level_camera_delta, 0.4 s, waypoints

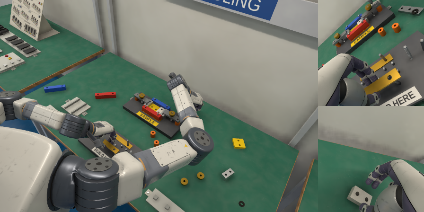R 198 782 775, 0 100 0, 95 0 32, 37, tips 15 21 124, 24 73 125, 6 73 125, -10 40 66, -22 39 59. L -184 755 531, 0 100 0, -62 -1 -78, 18, tips 15 -31 124, 24 -64 125, 7 -64 125, -10 -43 55, -22 -42 51. Base. Camera 832, 3 70 71, 100 -4 0

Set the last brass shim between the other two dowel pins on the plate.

R496517501501501501501t500499500i500500500m500500500r500500500l500500500 L501503499501503497485t501488497i499505498m500507497r500500500l500500500 B500500500
